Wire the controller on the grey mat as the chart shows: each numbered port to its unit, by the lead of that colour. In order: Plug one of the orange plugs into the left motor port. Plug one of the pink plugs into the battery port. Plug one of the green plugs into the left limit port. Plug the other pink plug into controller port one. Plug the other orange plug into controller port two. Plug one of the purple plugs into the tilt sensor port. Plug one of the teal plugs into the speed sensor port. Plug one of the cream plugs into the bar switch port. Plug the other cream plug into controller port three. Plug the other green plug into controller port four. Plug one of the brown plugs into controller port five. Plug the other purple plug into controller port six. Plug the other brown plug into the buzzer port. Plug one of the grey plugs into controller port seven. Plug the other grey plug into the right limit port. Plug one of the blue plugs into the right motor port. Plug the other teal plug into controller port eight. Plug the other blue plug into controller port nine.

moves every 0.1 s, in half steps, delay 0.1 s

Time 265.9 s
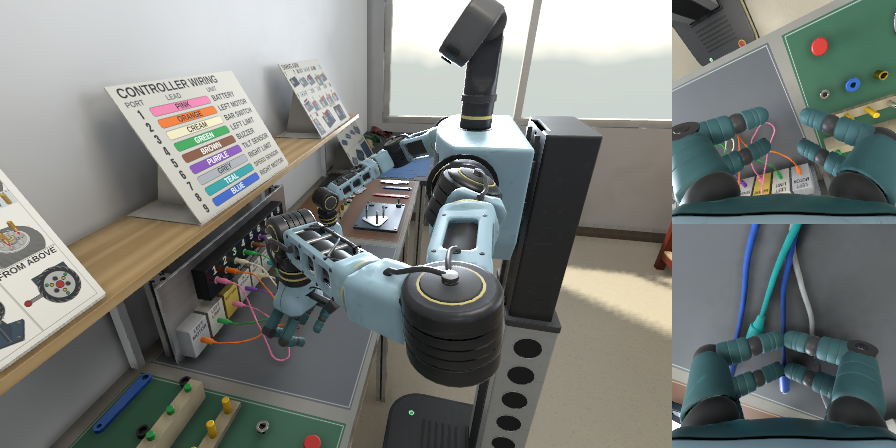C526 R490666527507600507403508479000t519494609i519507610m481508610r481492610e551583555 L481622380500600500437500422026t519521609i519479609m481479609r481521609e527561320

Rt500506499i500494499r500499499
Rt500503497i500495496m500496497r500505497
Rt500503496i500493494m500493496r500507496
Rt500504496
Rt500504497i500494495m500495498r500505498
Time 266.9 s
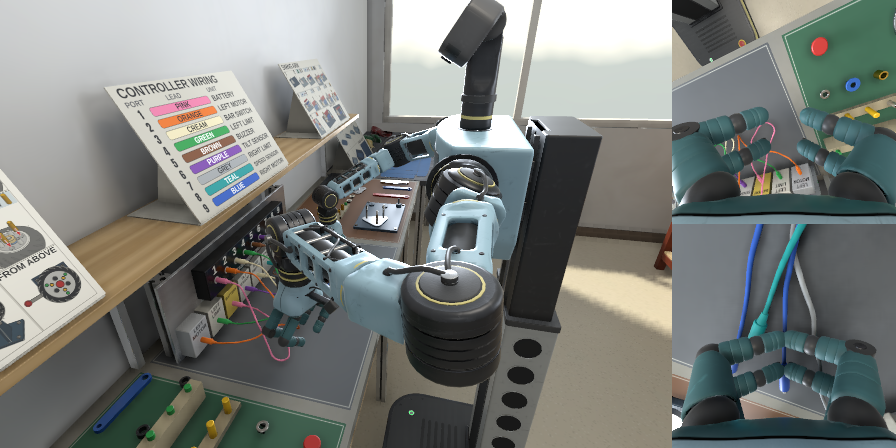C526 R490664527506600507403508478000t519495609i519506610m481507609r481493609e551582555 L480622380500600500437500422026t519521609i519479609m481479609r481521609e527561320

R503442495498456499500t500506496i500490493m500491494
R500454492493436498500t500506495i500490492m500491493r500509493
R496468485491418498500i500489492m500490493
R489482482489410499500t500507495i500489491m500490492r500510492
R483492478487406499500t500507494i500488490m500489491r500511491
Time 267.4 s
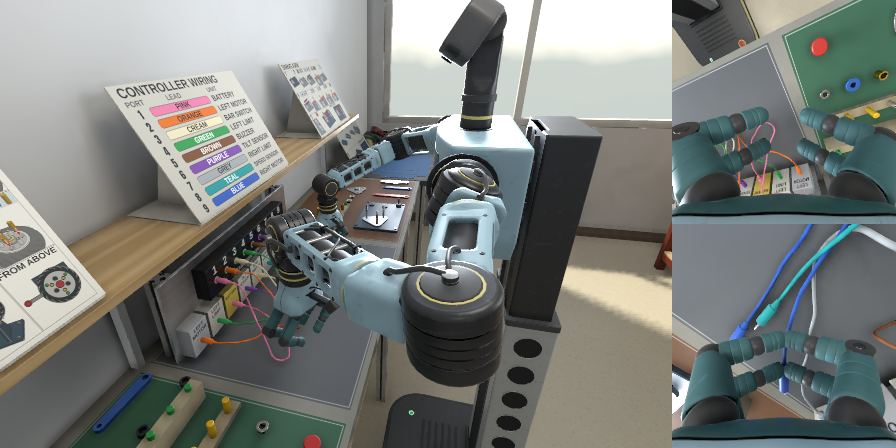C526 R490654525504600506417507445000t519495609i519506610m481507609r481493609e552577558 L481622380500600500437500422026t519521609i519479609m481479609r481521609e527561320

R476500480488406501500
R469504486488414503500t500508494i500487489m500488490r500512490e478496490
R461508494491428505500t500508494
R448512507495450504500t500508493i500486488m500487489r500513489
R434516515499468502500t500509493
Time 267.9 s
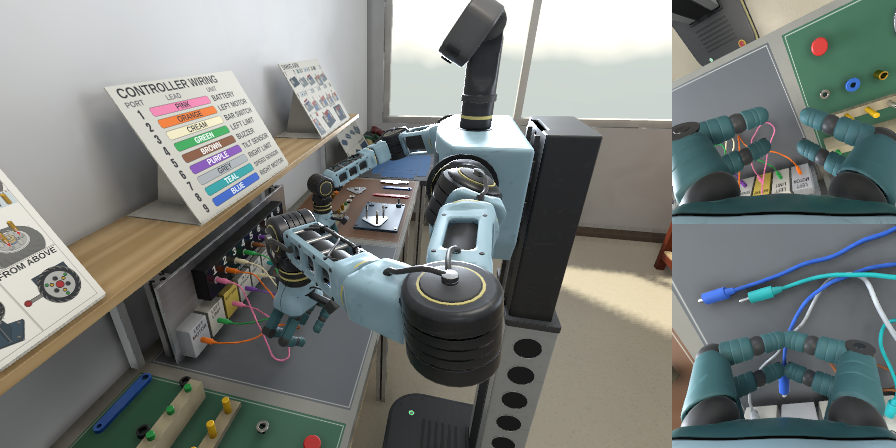C526 R484655522502600500462500407000t519496609i519506610m481507609r481493609e549576556 L481622380500600500437500422026t519521609i519479609m481479609r481521609e527561320

R423518522i500485487m500486488r500514488
R423516522501494504500t500509492m500486487r500514487
R435514519t500510492i500484486m500485487r500515487
R454510515m500485486r500515486
R476506509i500484485
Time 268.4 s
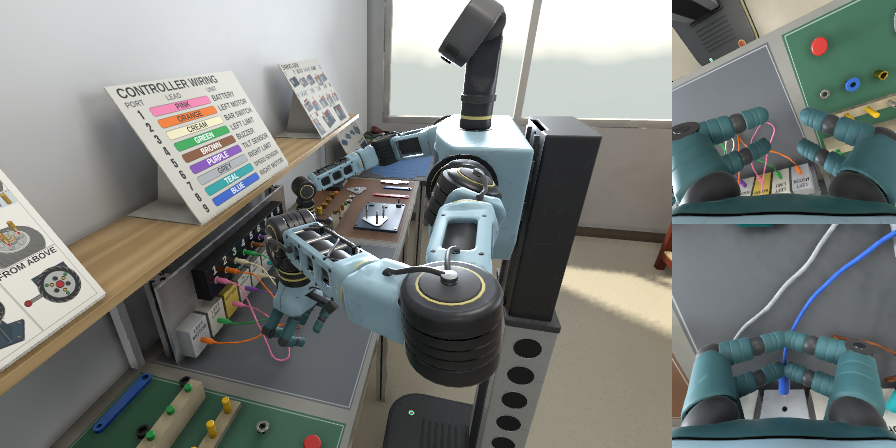C526 R469658526501600499472499404000t519496608i519505610m481507609r481493609e540579549 L480622380500600500437500422026t519521609i519479609m481479609r481521609e527561320

hold
hold
R501498502
hold
hold
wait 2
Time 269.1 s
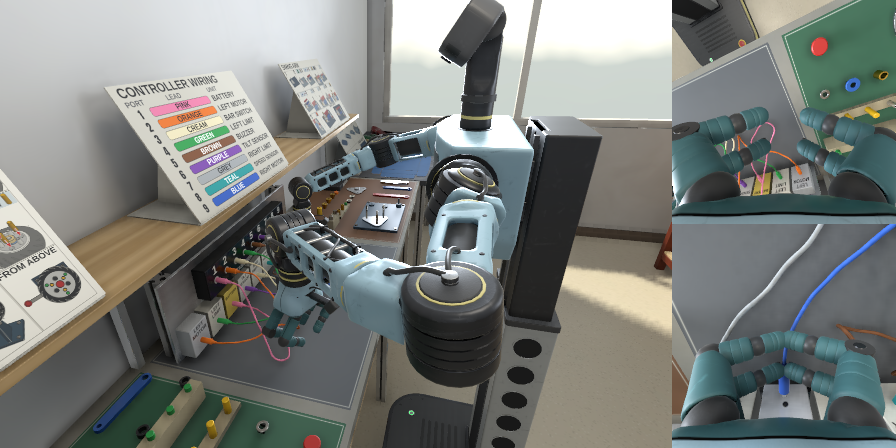C526 R467658527500600500472500404000t519496608i519505609m481507609r481493609e537579547 L480622380500600500437500422026t519521609i519479609m481479609r481521609e527561320

R500496500
R498492499
R494490500
R492490500
R492494500
R490500503
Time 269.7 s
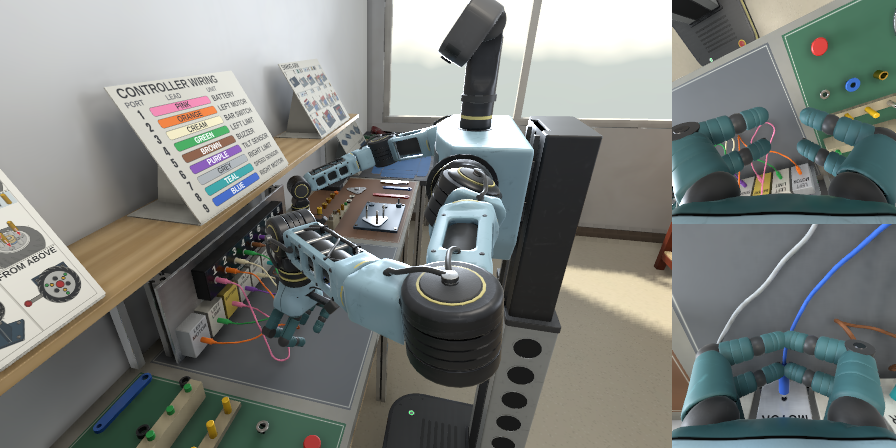C526 R466657527500600500472500404000t519496608i519505609m481507609r481493609e537579546 L481622380500600500437500422026t519521609i519479609m481479609r481521609e527561320

R490504503
R491504505
R491498505
R491494507
R490492507
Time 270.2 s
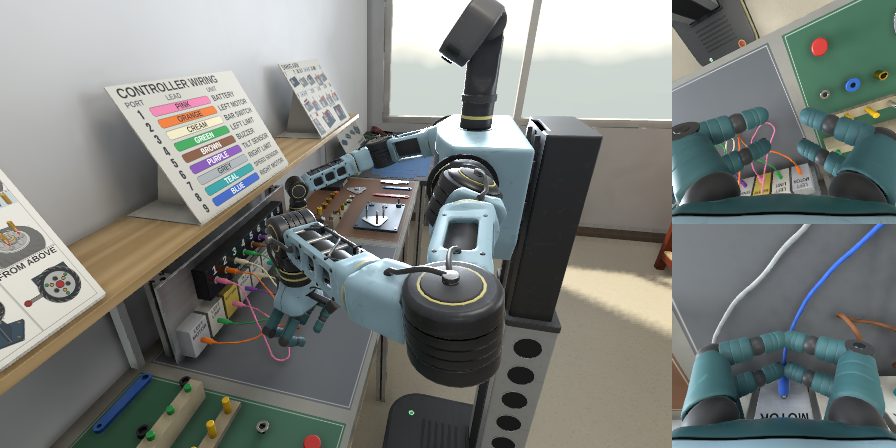C526 R464658527500600500472500404000t519496608i519505609m481507609r481493609e535580544 L481622380500600500437500422026t519521609i519479609m481479609r481521609e527561320

R484490509
R480492510
R477494509m500484486r500516486
R477496509
R476496509m500484485r500516485
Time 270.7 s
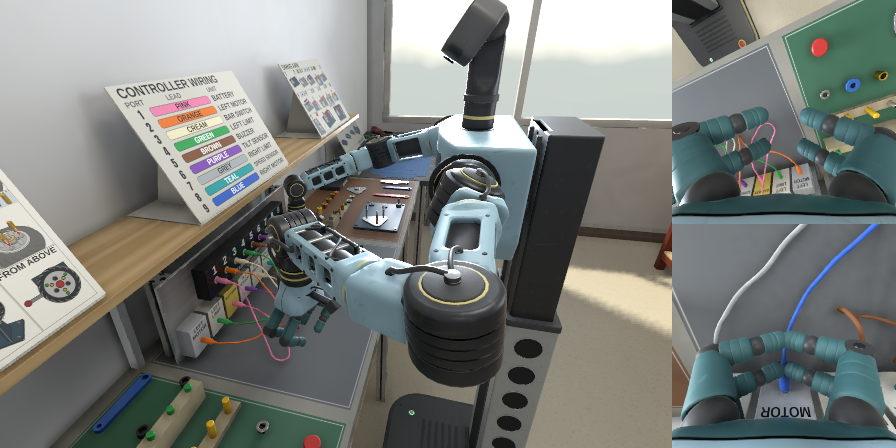C526 R463657528501600500472500404000t519496608i519505609m481508610r481493610e534579543 L481622380500600501437500422026t519521609i519479609m481479609r481521609e527561320

R501498502
hold
hold
hold
hold
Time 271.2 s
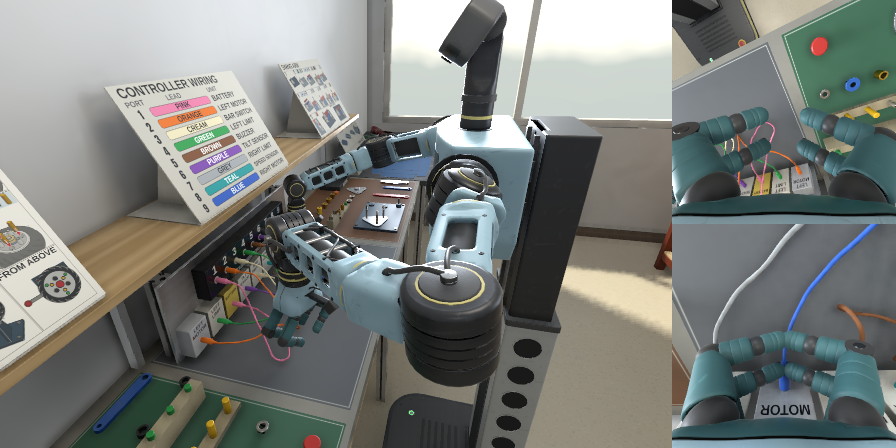C526 R462657528500600500472500404000t519496608i519505609m481508610r481493610e534579544 L480622380500600500438500422026t519521609i519479609m481479609r481521609e527561320

hold
R501498502
R501494502
R499492502
R495494504
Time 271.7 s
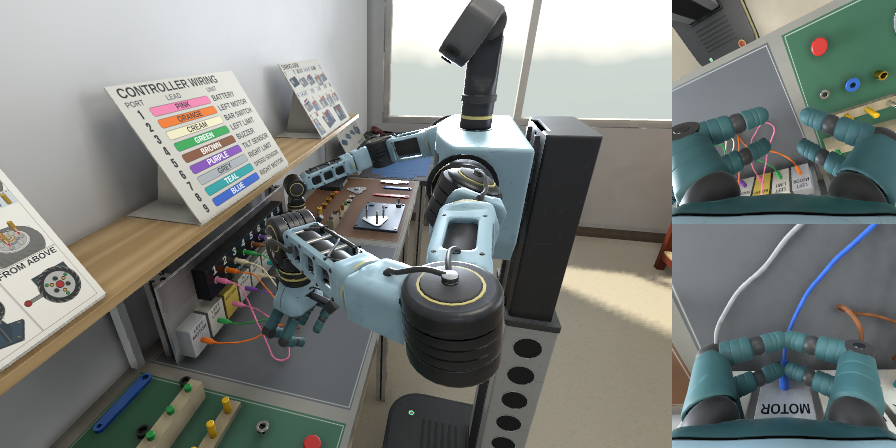C526 R463656528500600500472500404000t519496608i519505609m481508610r481493610e534579544 L480622380500600501438500422026t519521609i519479609m481479609r481521609e527561320

R491496505
R487496506
R485498506
R483498507
R484498509
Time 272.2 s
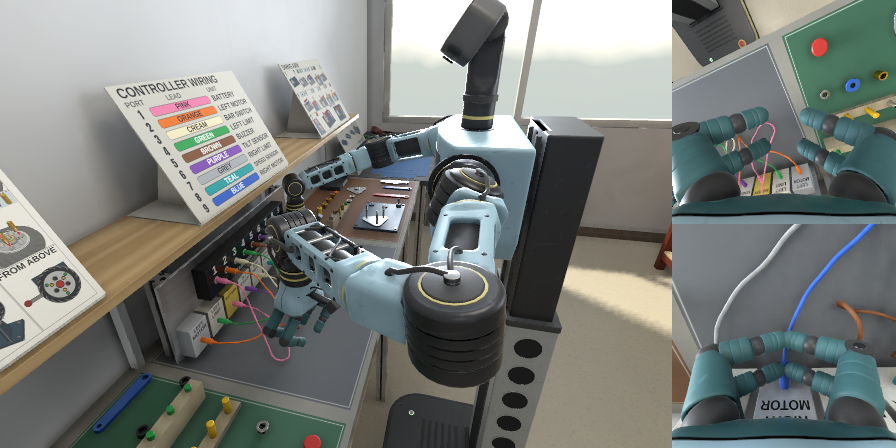C526 R462656528501600500472500404000t519496608i519505609m481508610r481493610e533579543 L481622380500600501437500422026t519521609i519479609m481479609r481521609e527561320

hold
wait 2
R486500508
R488498508t500506494i500488489m500487488r500512489
R491494505t500496498i500500495m500499494r500501495
R495488504t500489500i500513499m500510498r500489499
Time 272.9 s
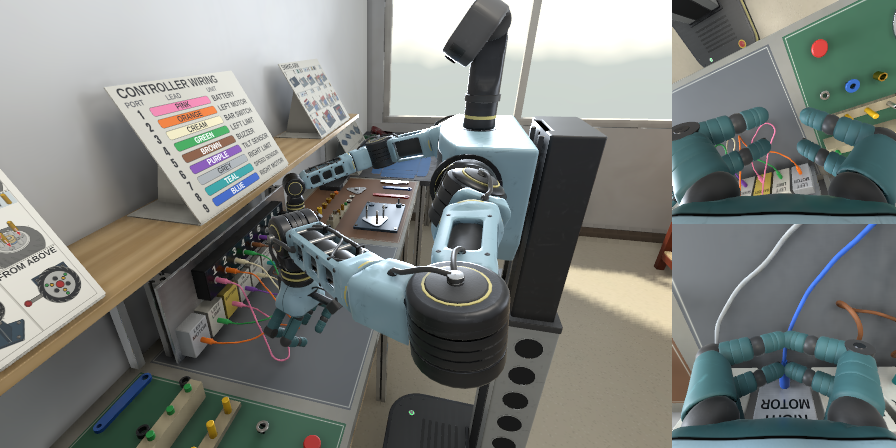C526 R462656528500600500472500404000t519496608i519505609m481508610r481493610e533579542 L481622380499600501437500422026t519521609i519479609m481479609r481521609e527561320

R510480499t500486501i500514500m500513499r500486500
R527472494t500488502i500513502m500515501r500484501
R564476484t500493501m500508501r500492501
R591478476500502500500m500503500r500497500
R612482468500510500500i500502500e569486559
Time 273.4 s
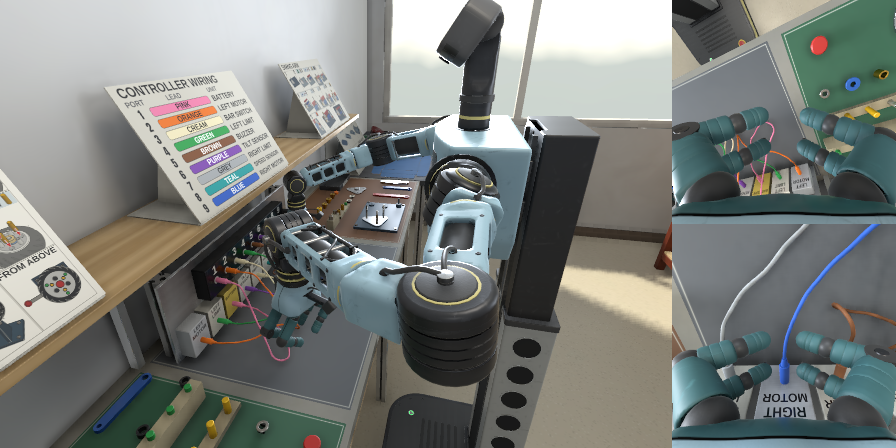C526 R464653528500600500472500404023t519480609i519519609m481521609r481479609e537578547 L480622380500600500438500422026t519521609i519479609m481479609r481521609e527561320

R618486462499526498500m500499500e572486554
R607480461498556499500r500501500e560484543
R589470460498588499500e551490531
R569454464498614499500e538490523
R553444468497628497500e528488517
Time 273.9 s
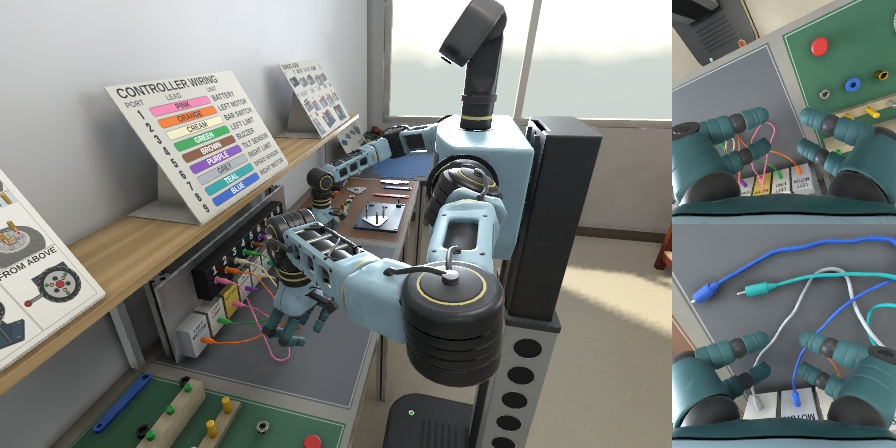C526 R485649521499600500449500414025t519479609i519521609m481521609r481479609e550575557 L481622380500600500437500422026t519521609i519479609m481479609r481521609e527561320

R538442474497634497500
R527448480498634499500
R519464486499624498500
R514486492499610498500
R511514495499584498500
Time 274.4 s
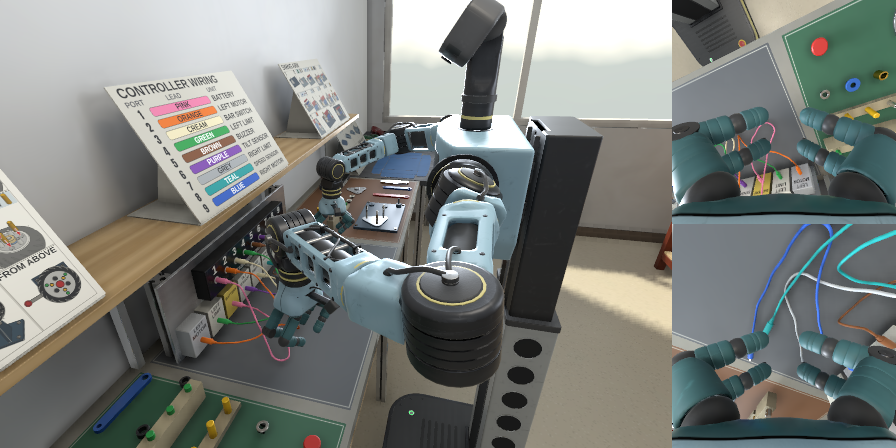C526 R492638515499600500401499486026t519479609i519521609m481521609r481479609e555573560 L481622380500600500437500422026t519521609i519479609m481479609r481521609e527561320

R510540497499558498500
R506566498500532500500
R504580499
R502576499
R502560499
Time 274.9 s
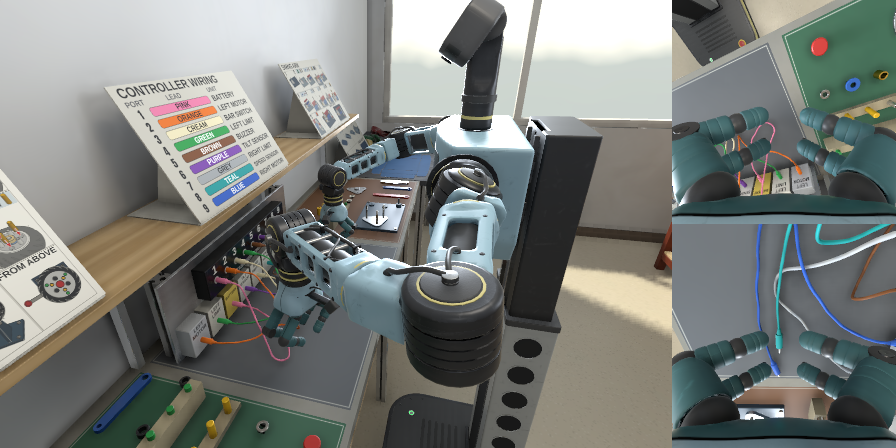C526 R494646515500600500404500527026t519479609i519521609m481521609r481479609e555577559 L481622380500600500437500422026t519521609i519479609m481479609r481521609e527561320

R502536501
hold
R504506499
hold
R502500499
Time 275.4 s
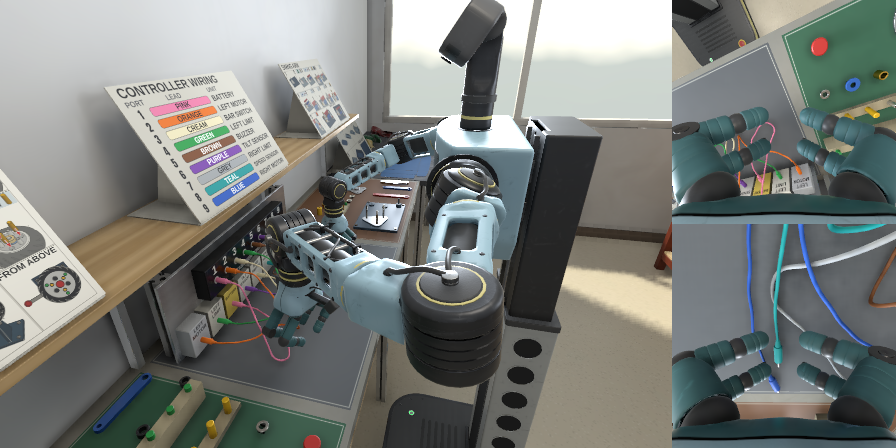C526 R494654515500600500404500527026t519479609i519521609m481521609r481479609e554580558 L481622380500600500437500422026t519521609i519479609m481479609r481521609e527561320

hold
hold
R508512498500494500500t500501499i500498499m500498499r500502499
R513528496500486500500t500505497i500492496m500493496r500508496e499504498
R518546497500482500500t500502499i500497499m500498499r500503499e499508496
R516554498500482500500t500506497i500492496m500492496r500508496
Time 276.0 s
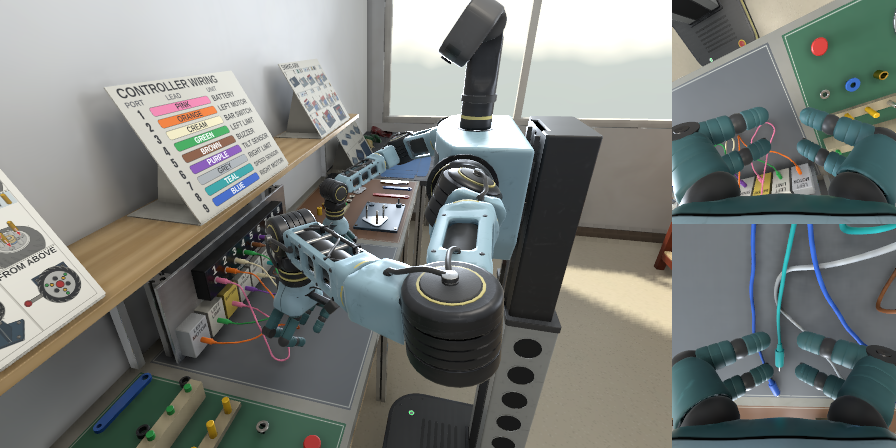C526 R495657514500600500403500523019t519482608i519517607m481517607r481483607e555581557 L481622380500600500437500422026t519521609i519479609m481479609r481521609e527561320

R512552499500486500500t500500501i500500501m500500501r500500501
R508544500t500504499i500494498m500494498r500506498
R506528500t500500502i500500502m500500502r500500502
Rt500503499i500496499m500496499r500504499
Rt500499502i500503503m500503503r500496503
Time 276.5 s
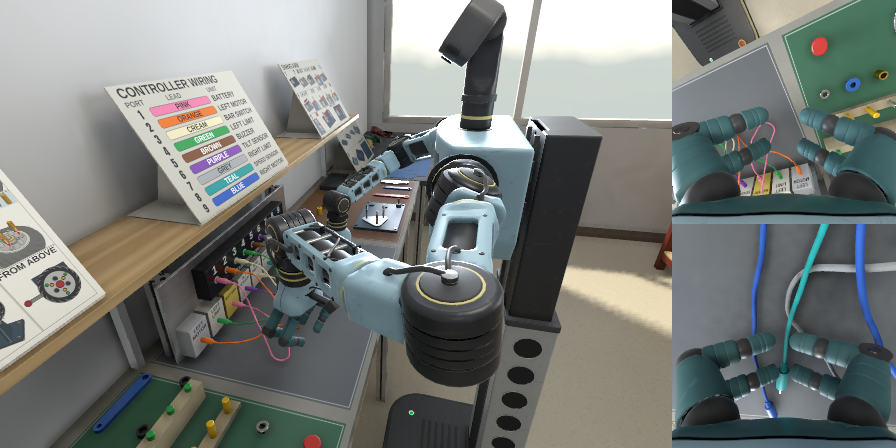C526 R496666514501600500401501515012t519485608i519513607m481513606r481487607e554583556 L481622380500600500437500422026t519521609i519479609m481479609r481521609e527561320

R502500499
Ri500504502
hold
Rt500499500
Rt500504500i500497500m500497500r500504500
Rt500505500i500495500m500495500r500505500
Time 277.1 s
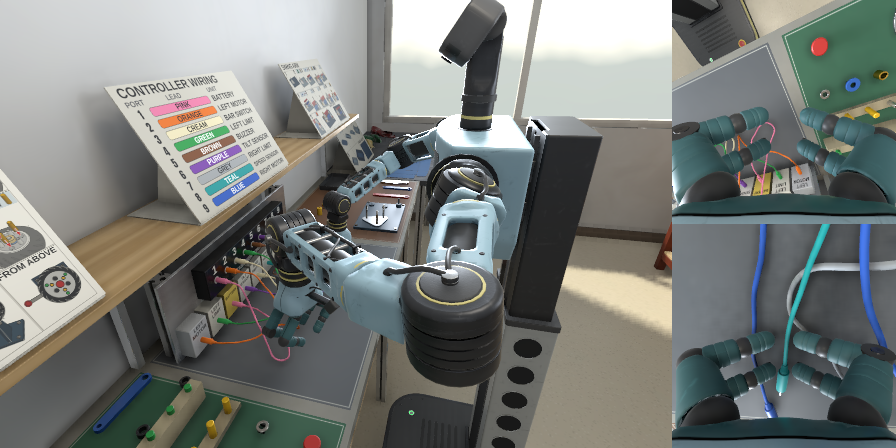C526 R496666514500600500401500515016t519484609i519516609m481516609r481484609e554584556 L481622380500600500437500422026t519521609i519479609m481479609r481521609e527561320

Rt500505500r500505500
Rt500505500i500495500m500495500r500505500
Rt500505500i500495500m500495500r500505500
Rt500505500i500495500m500495500r500505500
Rt500505500i500495500m500500501r500500499
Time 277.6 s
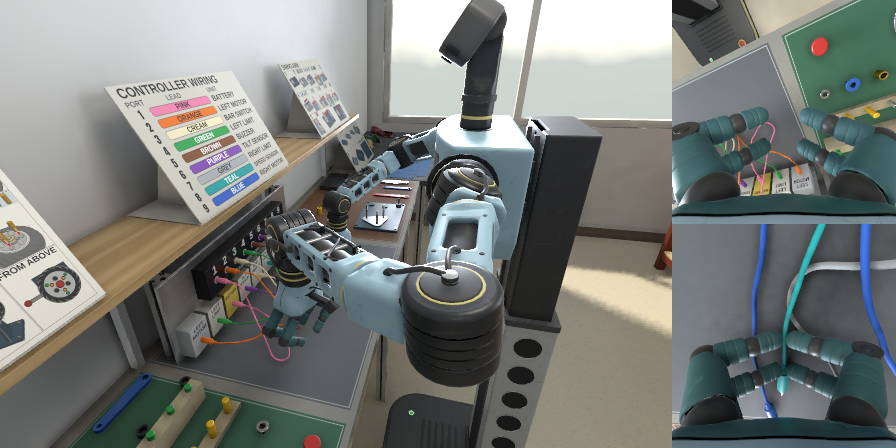C526 R496666514500600500401500515001t519492609i519509609m481509609r481491609e554584556 L481622380500600500437500422026t519521609i519479609m481479609r481521609e527561320

Rt500506500i500495500m500501500r500499500
Rt500502498i500497498m500497498r500503498
Rt500504496i500494495m500494496r500507497
Rm500493497
hold
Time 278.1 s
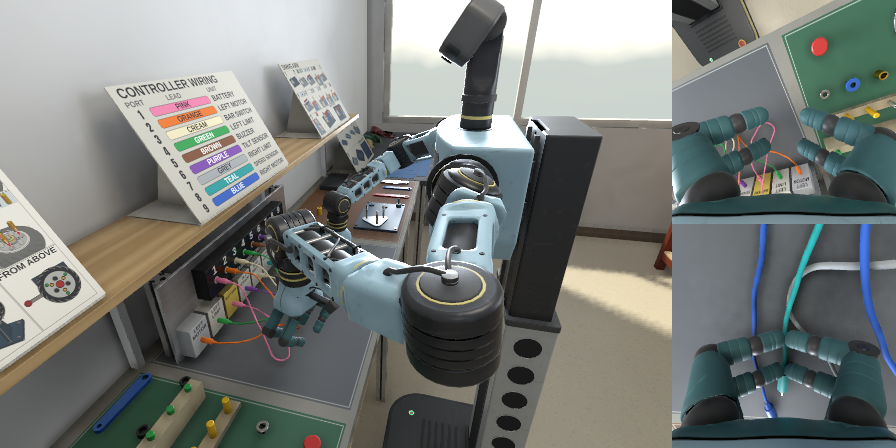C526 R496666514500600500401500515000t519494610i519508610m481508609r481493609e554584556 L481622380500600500437500422026t519521609i519479609m481479609r481521609e527561320

hold
R502486501
R502468501
R500438500498498501500
R499414498499492502500i500494496m500495496r500506496
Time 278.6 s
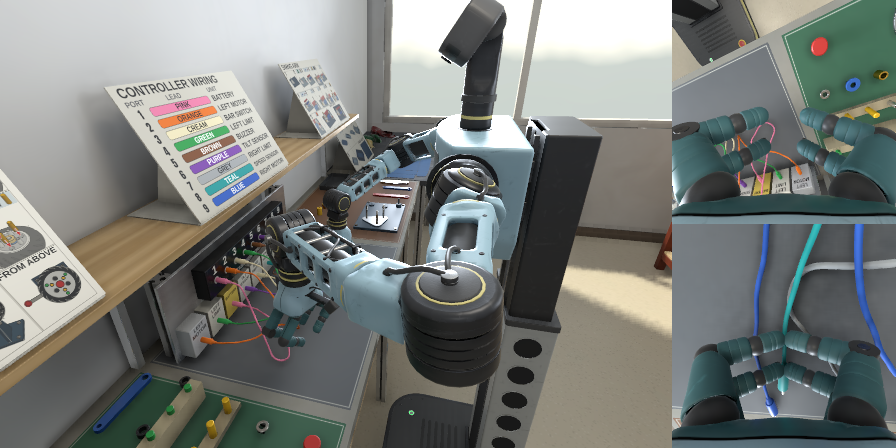C526 R496663514500600500401500515000t519494610i519508610m481507609r481493609e554583556 L480622380500600500437500422026t519521609i519479609m481479609r481521609e527561320

R499402496495470504500t500505496i500493495m500494495
R497404490485446506500r500507495
R492416486471426515500t500506496i500492495m500493495
R484428482457418523500t500506496i500492494m500492494r500508494
R479442479447418534500i500491494r500509494
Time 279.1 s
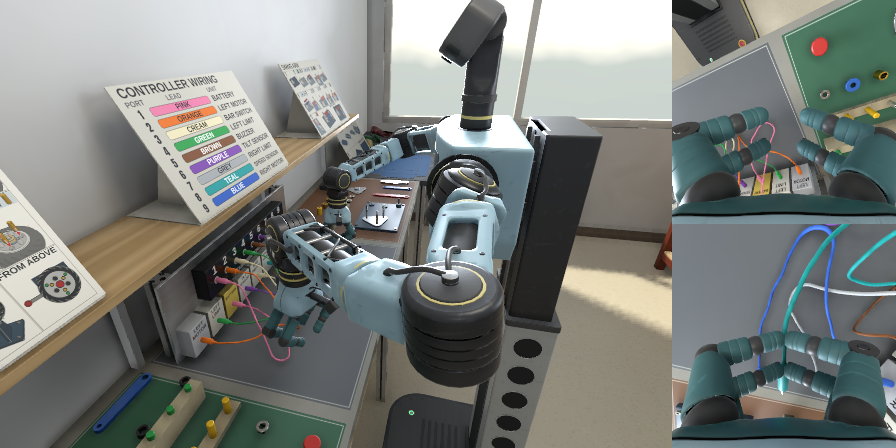C526 R495646512497599490401495487000t519494610i519508609m481507609r481493610e558576560 L481622380500600501437500422026t519521609i519479609m481479609r481521609e527561320

R475450478441420542500t500506495i500491493m500491493r500510493
R471458477438426551500i500490493r500510492
R467462478437430557500t500507494i500490492m500490492
R461468480438436566500i500489492m500489492r500511491
R457472481441442571500i500489491m500489491e511528495
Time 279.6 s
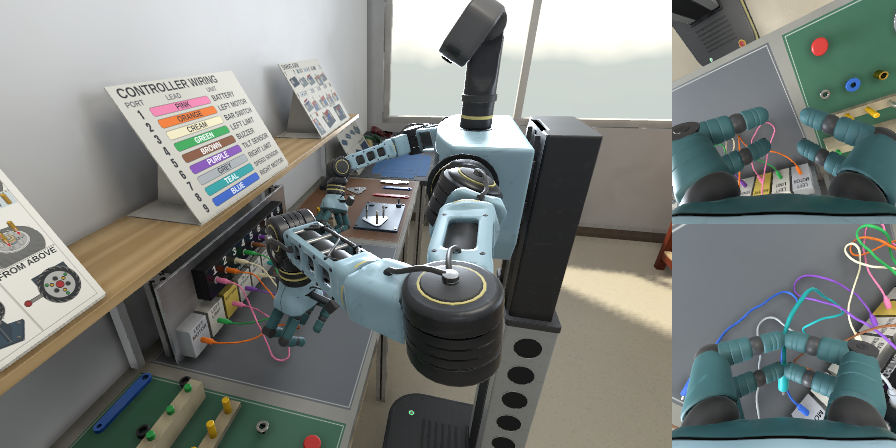C526 R490636506485584447427454449000t519495609i519507609m481507609r481493610e567575563 L481622380500600501437500422026t519521609i519479609m481479609r481521609e527561320

R452476485444450574500t500508494i500488491r500512490
R447478488449456575500m500488490r500513489
R438482495458468566500t500508493i500488490
R429486499469476552500i500487489m500487489r500514488
R417490507483488534500t500509493
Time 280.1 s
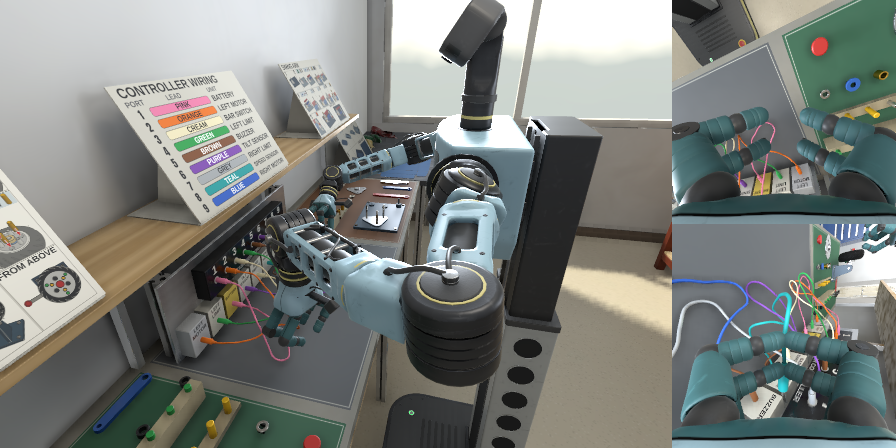C526 R479631503476549416477413456000t519495609i519507609m481507609r481493610e566583561 L481622380500600500437500422026t519521609i519479609m481479609r481521609e527561320

R411494515t500509492i500486488m500486488r500515487
R421496516
R439498513t500510491i500485487m500485487r500516486
R465498508
R485500504
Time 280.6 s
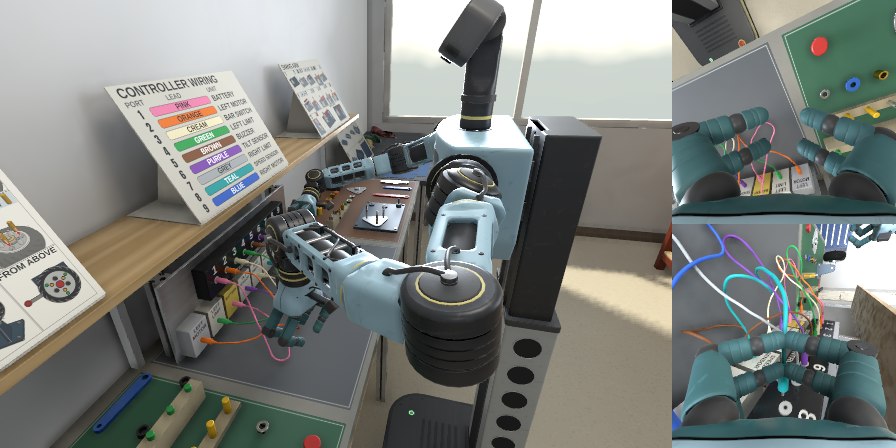C526 R463629505475542413488409460000t519495609i519506609m481507609r481493610e553589553 L480622380500600500437500422026t519521609i519479609m481479609r481521609e527561320

Rm500485486
Rr500516485
hold
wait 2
R501496502
R499494504
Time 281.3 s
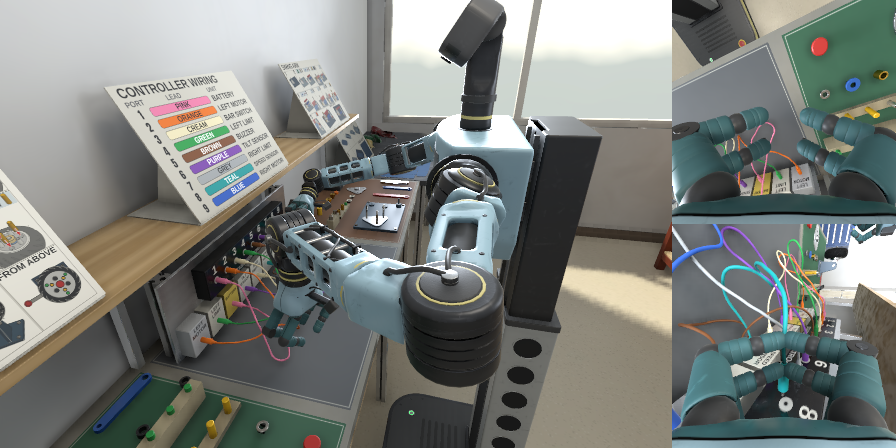C526 R462630506474542413488409460000t519495609i519506609m481507609r481493610e551589552 L481622380500600500437500422026t519521609i519479609m481479609r481521609e527561320

R496492507
R494490510
R494492508
R493494504
R489498499
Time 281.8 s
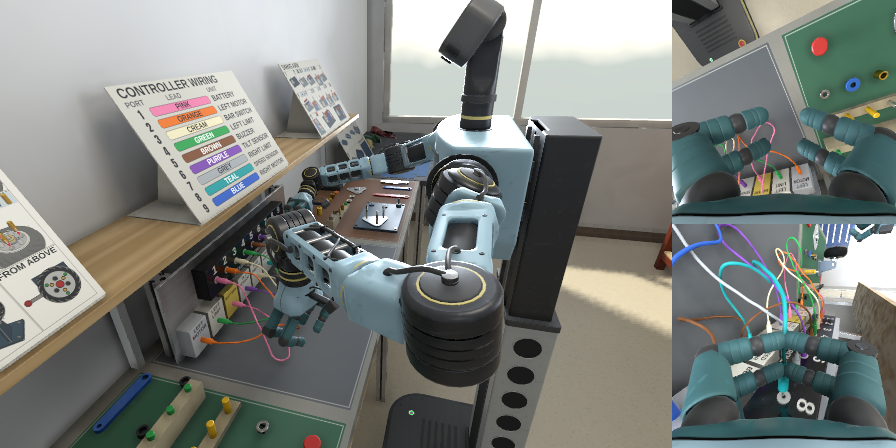C526 R461628507474542413488409460000t519495609i519506609m481507609r481493610e550589551 L481622380500600500437500422026t519521609i519479609m481479609r481521609e527561320

R489500497
R489500499
R491500505
R491500507
R490502509e481492493
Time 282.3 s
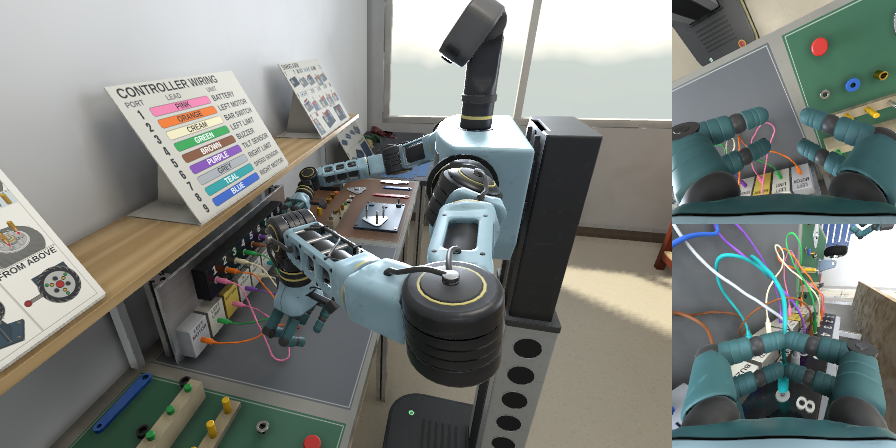C526 R459628507474542413488409460000t519495609i519506609m481507609r481493610e548589550 L481622380500600500437500422026t519521609i519479609m481479609r481521609e527561320

R486502510
R484502509
R482500509
R479500508
R477500509
